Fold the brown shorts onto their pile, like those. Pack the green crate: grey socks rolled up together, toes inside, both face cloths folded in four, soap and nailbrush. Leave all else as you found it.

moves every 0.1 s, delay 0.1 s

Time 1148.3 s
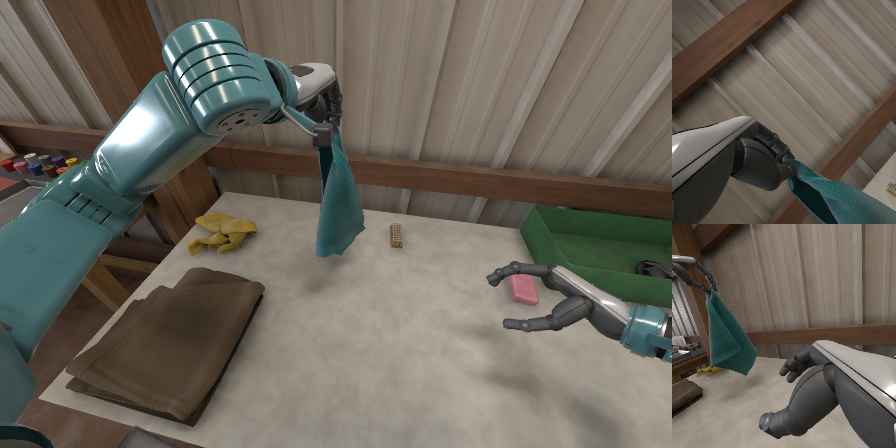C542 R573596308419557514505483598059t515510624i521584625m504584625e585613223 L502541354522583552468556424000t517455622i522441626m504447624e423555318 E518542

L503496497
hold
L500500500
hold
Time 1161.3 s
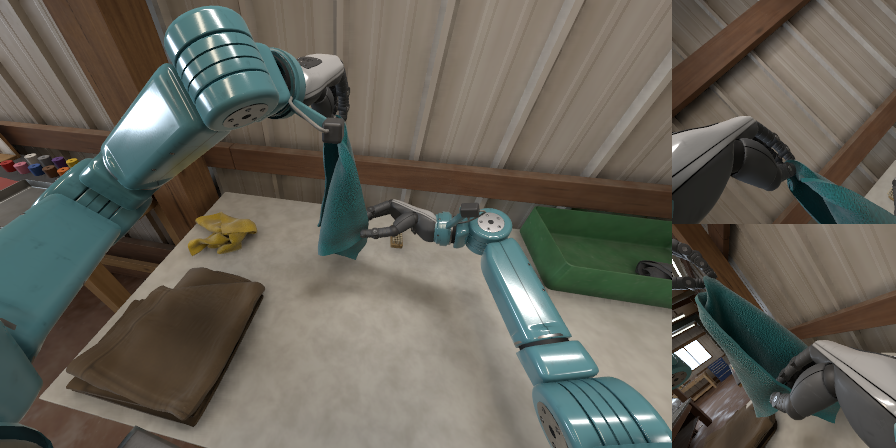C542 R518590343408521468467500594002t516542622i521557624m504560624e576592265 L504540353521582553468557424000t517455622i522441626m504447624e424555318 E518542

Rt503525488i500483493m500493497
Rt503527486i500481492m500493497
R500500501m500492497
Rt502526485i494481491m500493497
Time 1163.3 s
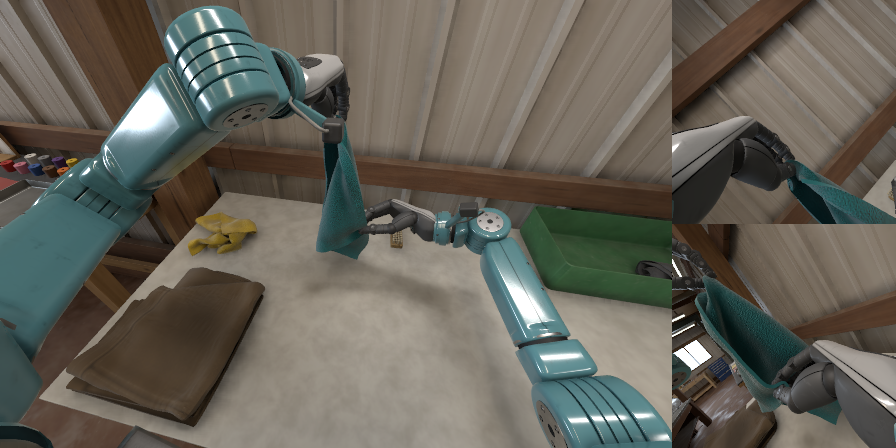C542 R517590344408521468467499594000t515547621i523556625m504555624e576592265 L504540353521582553468557424000t517455622i522441626m504447624e424555318 E518542

hold
hold
hold
hold
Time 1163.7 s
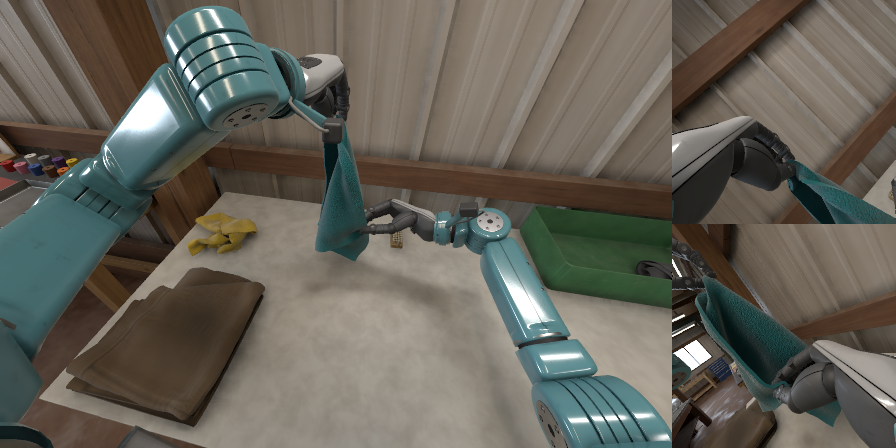C542 R517590344408521468467499594000t515547621i523556625m504555624e576592265 L504540353521582553468557424000t517455622i522441626m504447624e424555318 E518542

hold
R502499499500500499500 L500501499
R504498498501501498500 L500502498
R507496495503502495500 L500504497499500500500
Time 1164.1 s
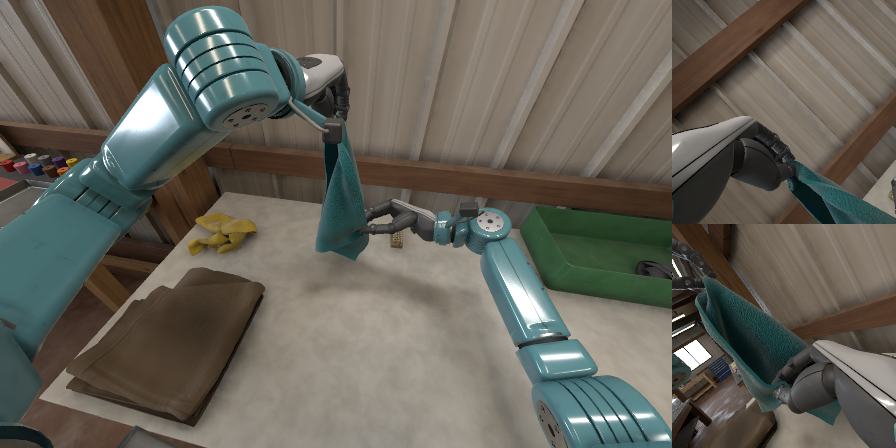C542 R518590343408522468467500594000t515547621i523556625m504555624e576592265 L504540353521582553468557424000t517455622i522441626m504447624e424555318 E518542

R511495493504503493500 L500505495498501499500
R514493492505504491500e523503489 L499507493497501499500
R515492490505505490500e530500488 L499508492497501500500
R515491489505505489500e529498488 L500508492497501500500
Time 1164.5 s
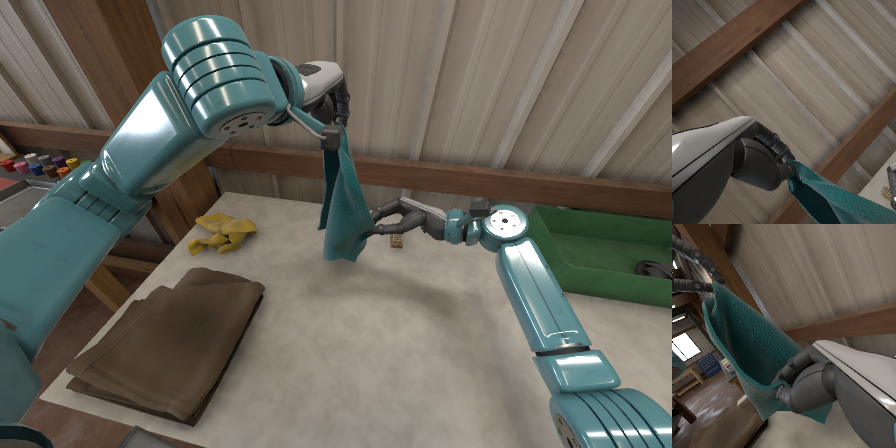C542 R523588341410534474472497596000t515547621i523556625m504555624e585593261 L503543351523584550468555423000t517455622i522441626m504447624e424557318 E518542

R516491489506504489500 L500508492497501500500
R515492490506504489500 L499508493497500500500
R515492490506504489500 L499509493497500500500
R515492489505505489500 L500509492497501500500
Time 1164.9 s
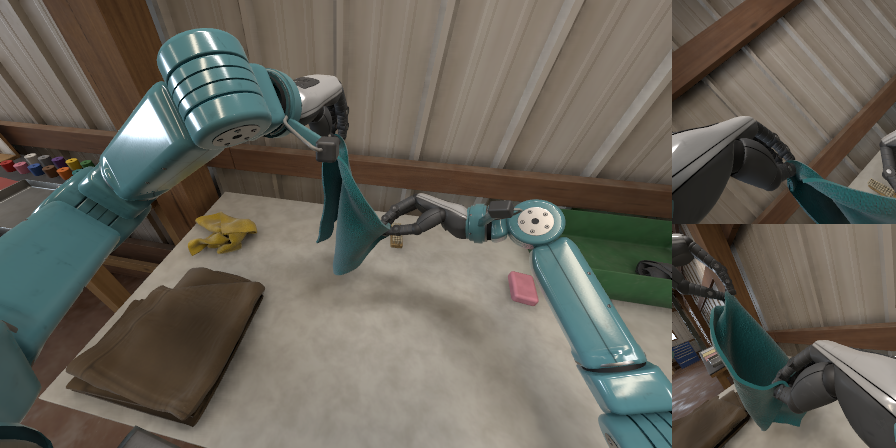C542 R529585337415550484478493597000t515547621i523556625m504556624e594592256 L503546348523586546467552421000t517455622i522441626m504447624e423558317 E518542

R515492489505505489500 L499509492496501500500
R514492490506504489500 L499508492496501500500
R514492490506504489500 L500509493497501500500
R514492490505505489500 L500509493497501500500e496502498
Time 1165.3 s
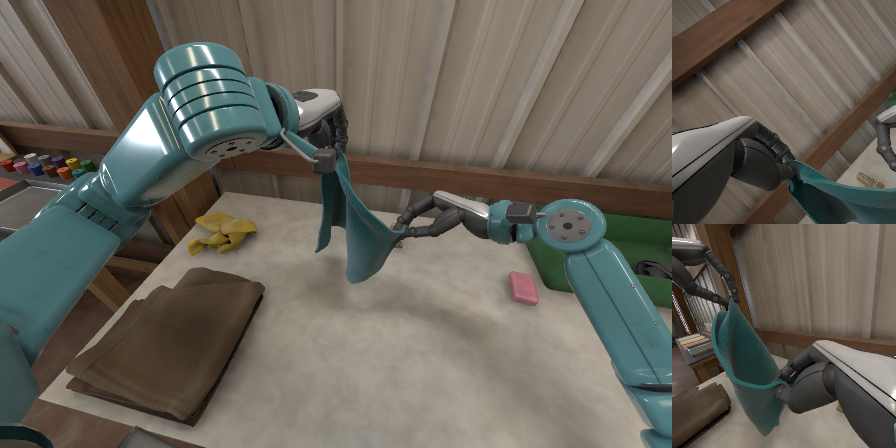C542 R536582333424564494483488598000t515547621i523556625m504556624e602590252 L503550344524588542466548419000t517455622i522441626m504447624e423560317 E518542

R513492490504505489500 L500510492497501500500e496502498
R512492491504505489500 L500510492497501500500
R510493491504506489500 L500511492497500500500
R510493491504506488500 L501511493497500500500
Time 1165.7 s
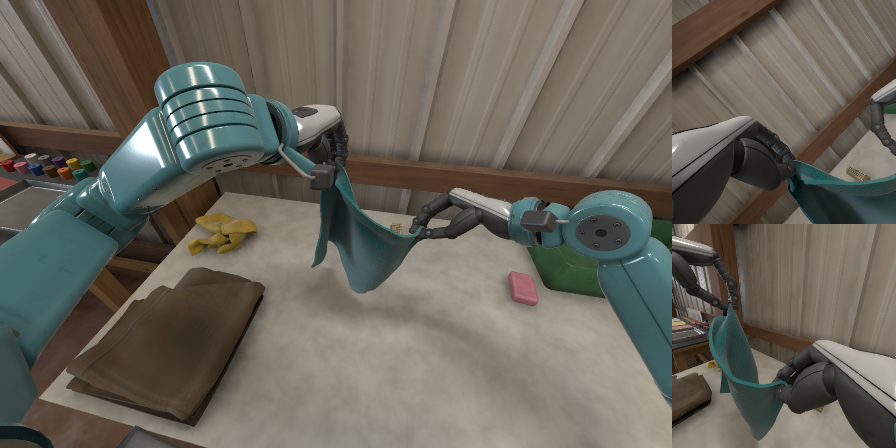C542 R541580329433574503488485598000t515547621i523556625m504556624e606588250 L503554341524589538465545418000t517455622i522441626m504447624e422561316 E518542

R509493491504506488500 L501512493496501500500
R508493492503506489500 L501512493496501500500
R508493492503506489500 L501512493497500500500
R508493492503506488500 L501512492497500500500
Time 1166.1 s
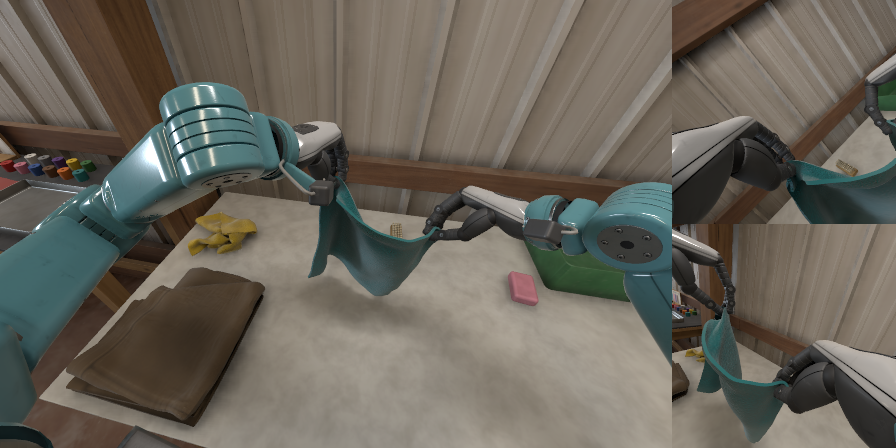C542 R546577326449585514495480598000t515547621i523556625m504556624e610584250 L503560337525591533465540416000t517456622i522441626m504447624e422564315 E518542

R508494491503506488500 L501512492497501500500
R508494492504506489500i496477489 L501512492496501500500
R508494492504506489500 L501512493496501500500
R508494492503506489500 L501512493497501500500
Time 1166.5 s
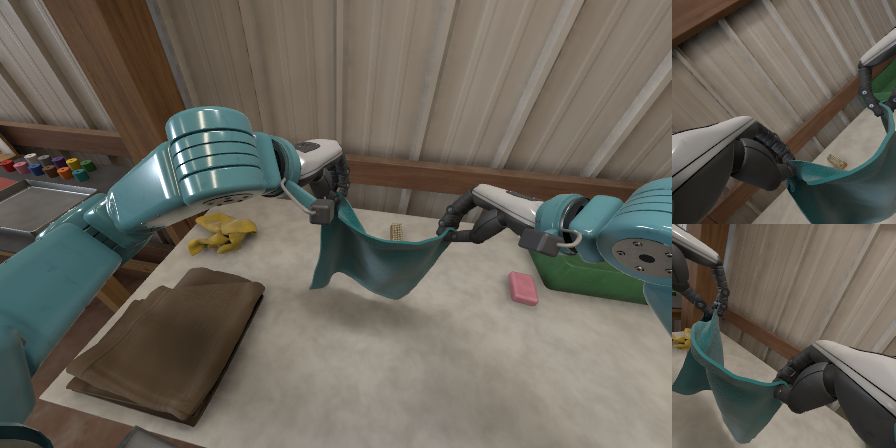C542 R549575323463590522499476597000t515547621i523556625m504556624e612581250 L504564334525592529464537414000t517456622i522441626m504447624e421566314 E518542

R507494492503506489500 L500512493497500500500
R506494493503505489500m501489495 L500511493497500500500
R506495494502505491500 L501510494497500500500
R505497496501504494500 L501507496
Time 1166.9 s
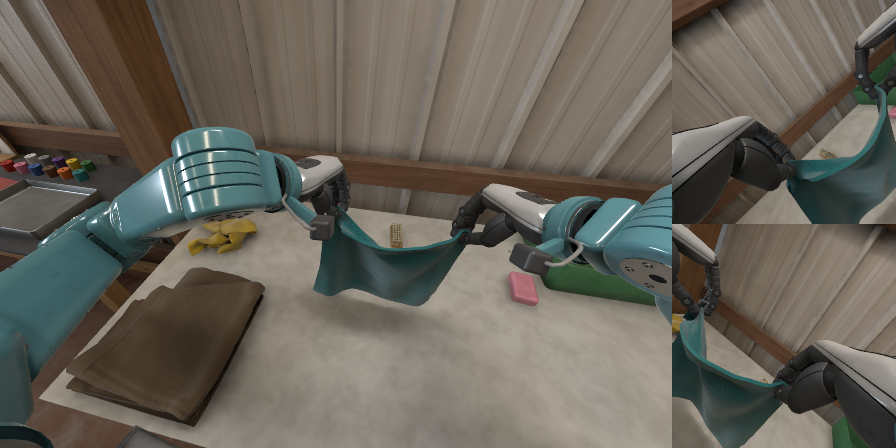C542 R554572320482594529503471596000t515547621i523556625m504555624e613577252 L504570331525594524463532413000t517456622i522441626m504447624e421570313 E518542

R503498497501502496500 L501504498
hold
hold
L500500500
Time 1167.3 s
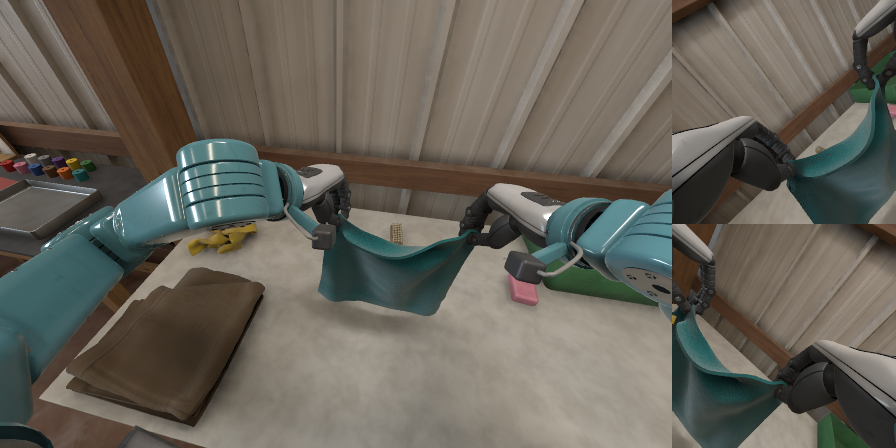C542 R555571319487594531505469595000t515547621i523556625m504555624e613576253 L504571330525594523464532412000t517456622i522441626m504447624e421570313 E518542

hold
hold
hold
hold
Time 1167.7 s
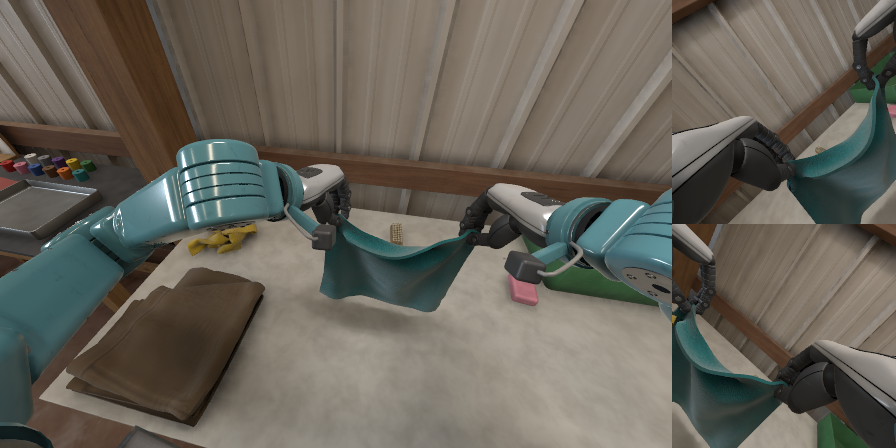C542 R555571319487594531505469595000t515547621i523556625m504555624e613576253 L504571330525594523464532412000t517456622i522441626m504447624e421570313 E518542

hold
hold
hold
hold
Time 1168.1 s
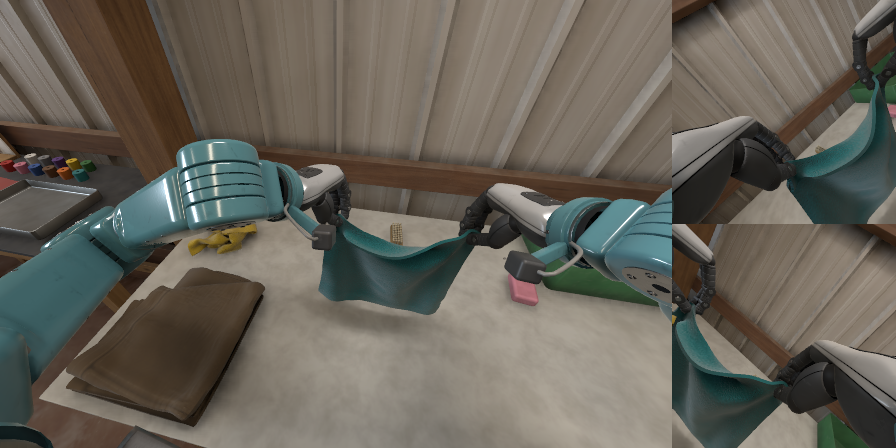C542 R555571319487594531505469595000t515547621i523556625m504555624e613576253 L504571330525594523464531412000t517456622i522441626m504447624e421570313 E518542

hold
hold
hold
hold
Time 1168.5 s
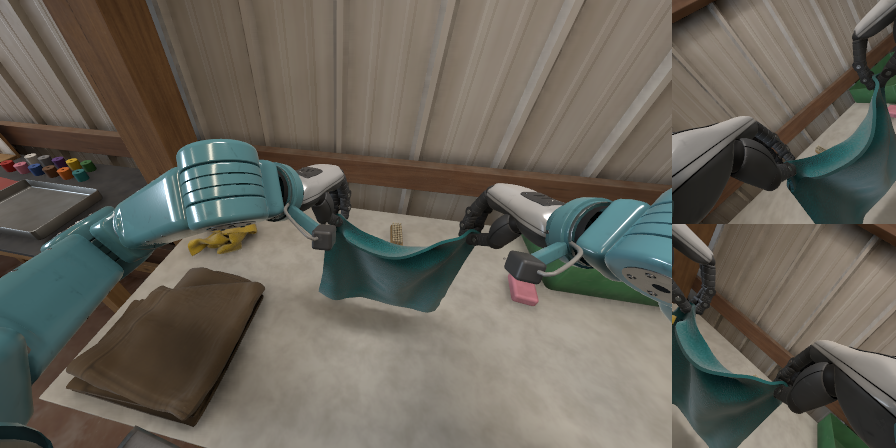C542 R555571319487594531505469595000t515547621i523556625m504555624e613576253 L504571330525594523464532412000t517456622i522441626m504447624e421570313 E518542

hold
hold
hold
hold
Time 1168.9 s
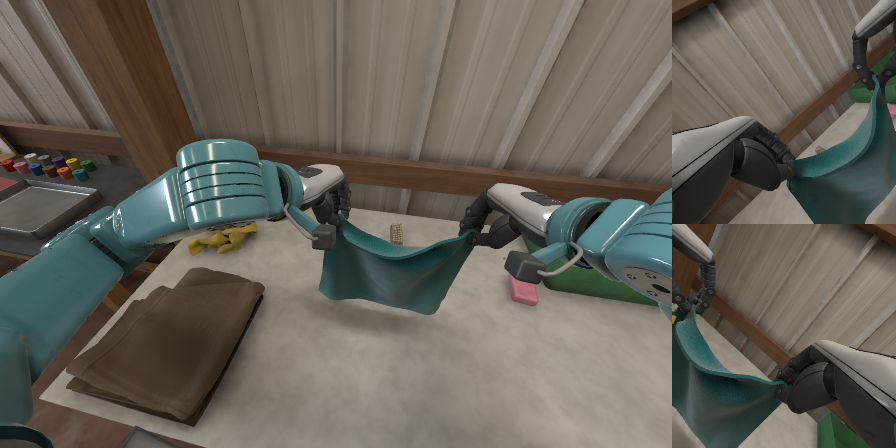C542 R555571319487594531505469595000t515547621i523556625m504555624e613576253 L504571330525594523464532412000t517456622i522441626m504447624e421570313 E518542

hold
hold
hold
hold
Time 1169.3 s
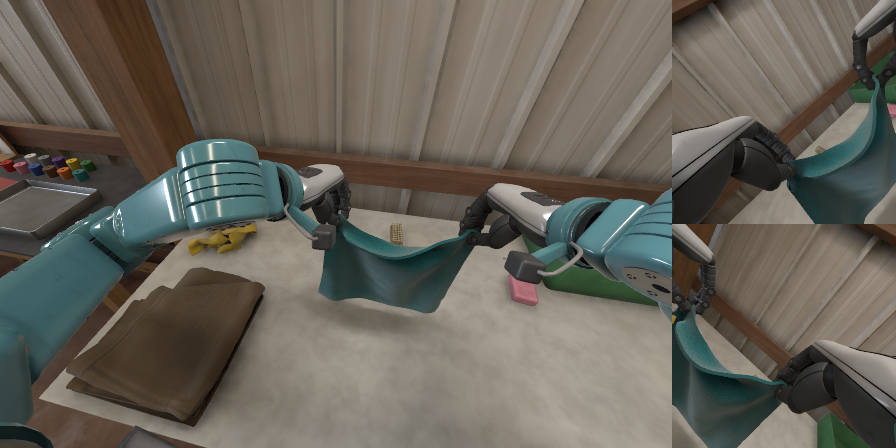C542 R555571319487594531505469595000t515547621i523556625m504555624e613576253 L504571330525594523464532412000t517456622i522441626m504447624e421570313 E518542

hold
hold
hold
hold
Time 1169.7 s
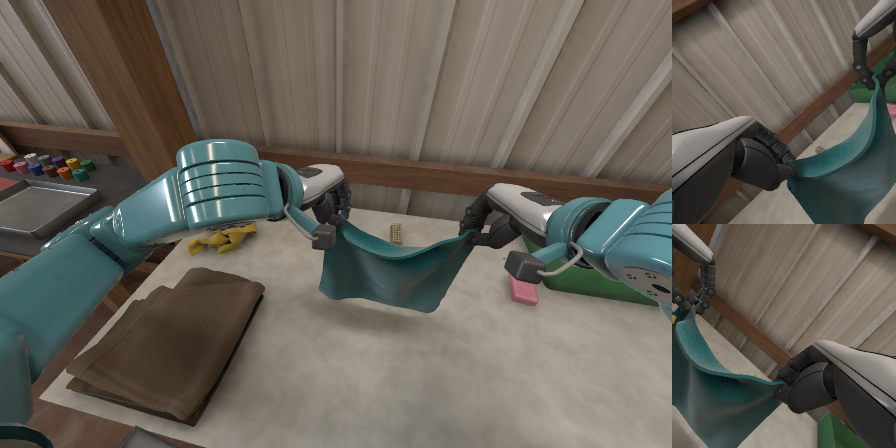C542 R555571319487594531505469595000t515547621i523556625m504555624e613576253 L504571330525594523464532412000t517456622i522441626m504447624e421570313 E518542

hold
hold
hold
hold
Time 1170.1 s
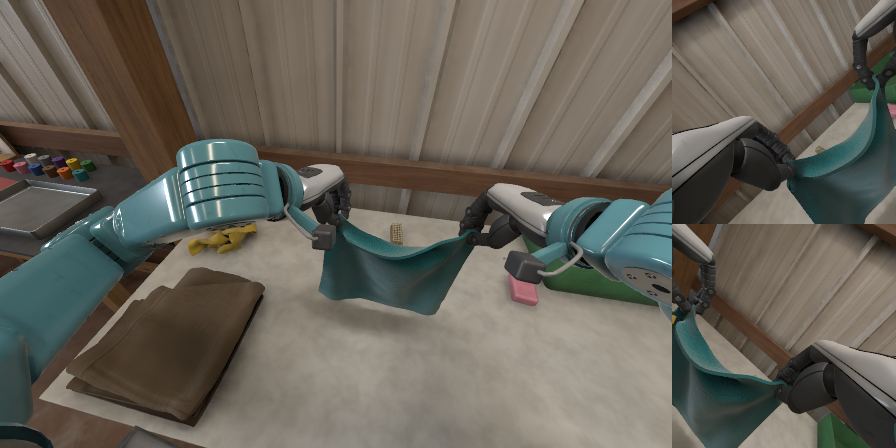C542 R555571319487594531505469595000t515547621i523556625m504555624e613576253 L504571330525594523464532412000t517456622i522441626m504447624e421570313 E518542

hold
hold
hold
hold
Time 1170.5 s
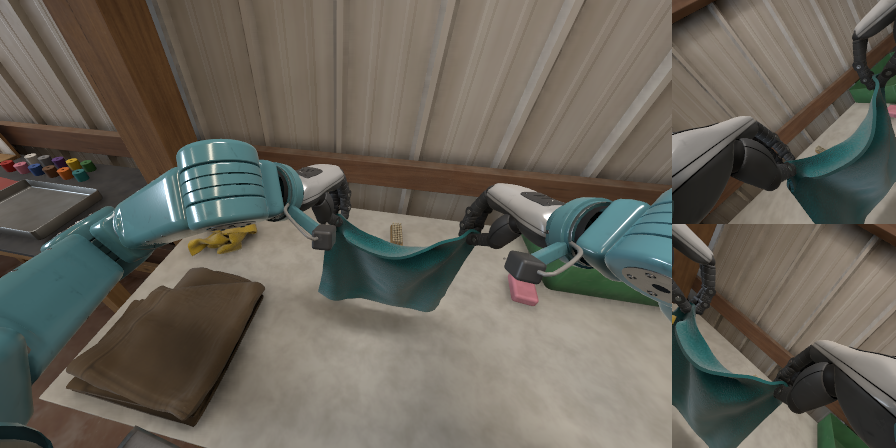C542 R555571319487594531505469595000t515547621i523556625m504555624e613576253 L504571330525594523464532412000t517456622i522441626m504447624e421570313 E518542

R502501499 L501501499499501501500
R504501498498501499500 L503503498498501501500
R508502497496501499500 L506505497497500502500
R512503495495500499500 L509508495496499504500t503470483
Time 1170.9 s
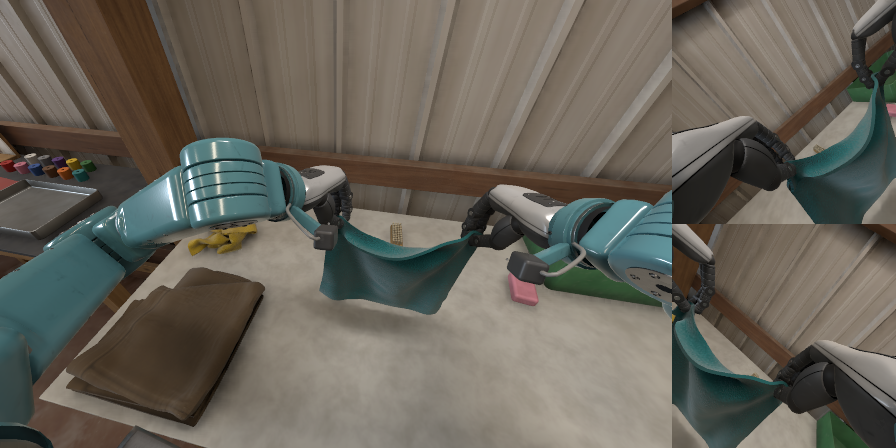C542 R556572318488595529505472596000t515547621i523556625m504555624e614575253 L506573329524595521463529412000t517456622i522441626m504447624e423570313 E518542

R516505493494500498500 L512510494495500505500
R517506492493501498500 L513511493494500505500e519498506
R517506493492501498500 L513512494493500505500e516494507
R517506494492500498500 L513512495494500505500e514490507
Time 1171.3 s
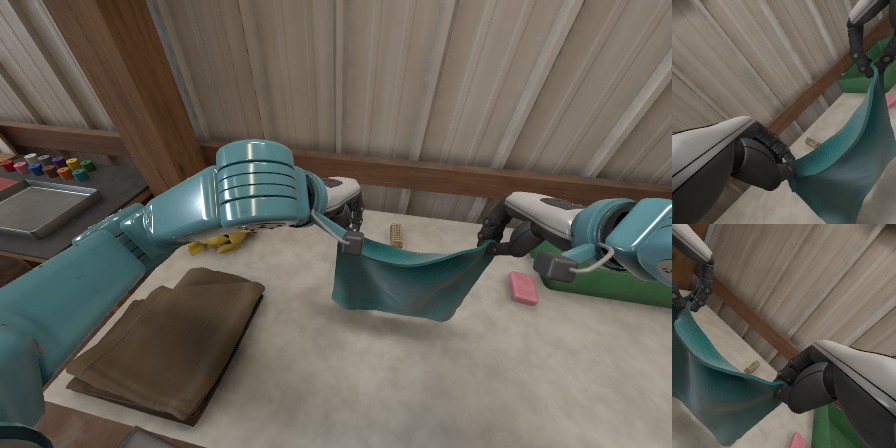C542 R563574314491598519505481598000t515547621i523556625m504555624e617574249 L510577326517598513461519410000t517456622i522441625m504447624e431569316 E518542

R517509496493500499500 L514514496494500504500e511489506
R516512498493501499500 L514515498494500503500e510490505
R514515500493500500500 L513516501493500503500e510496503
R513516503493500500500 L513516503494500503500e511502501
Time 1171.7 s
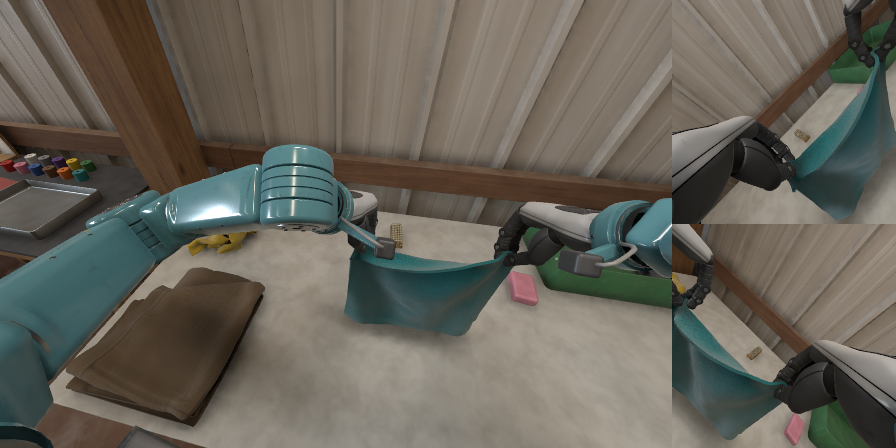C542 R570579313492599509505491599000t515547621i523556625m504555624e620573246 L516583325511599504461508408000t517456623i522441625m504447624e435566318 E518542

R511516507495500500500 L511516506495500502500
R509515511496500500500 L508515510496500501500
R506515514497500500500 L506515514497500501500
R504515515497500500500 L505515515497500501500
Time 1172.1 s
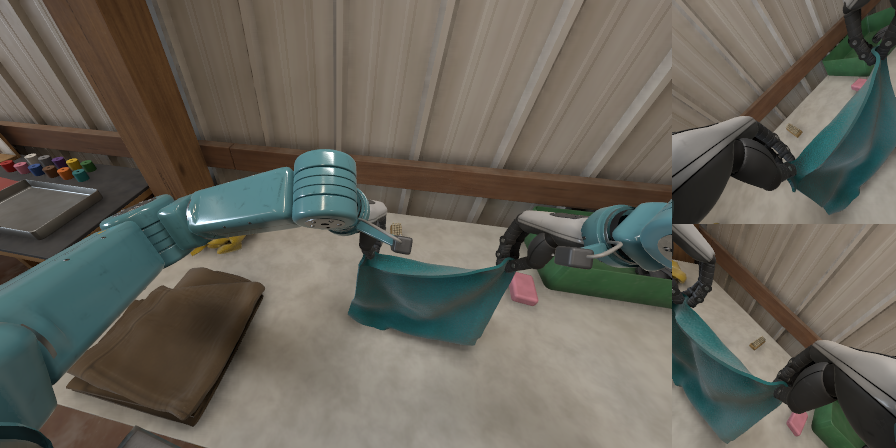C542 R574586317492600502505498600000t515547621i523556625m504555624e620575245 L520590329508600498460501408000t516456623i522441625m504447624e438568318 E518542

R504514515497500500500 L505514515497500501500
R504513515 L504513515498500501500
R504513516498500500500 L504513516498500501500
R504514516498500500500 L504513516
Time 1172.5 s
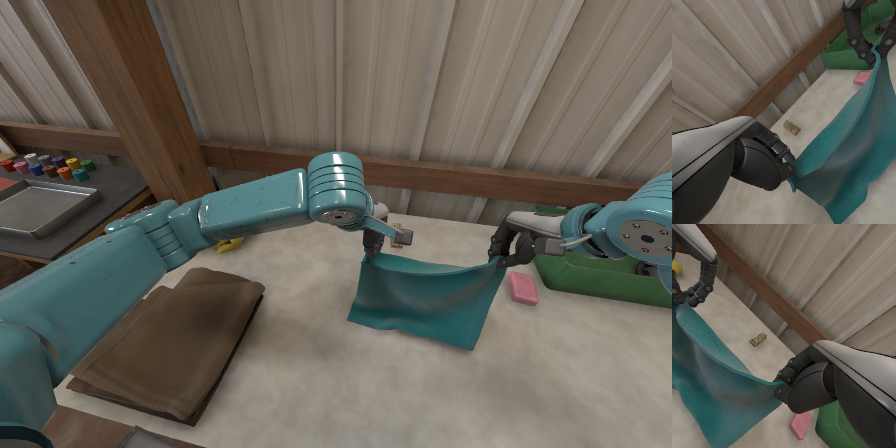C542 R575591322491600499505501600000t515547621i523556625m504555624e618576247 L521595334507600494461498408000t516456623i522441625m504447624e438570317 E518542

R504513516498500500500 L504513516498500500500
R504513516 L504513516
R504512516499500500500 L504513516499500500500
R504512516 L504513516499500501500
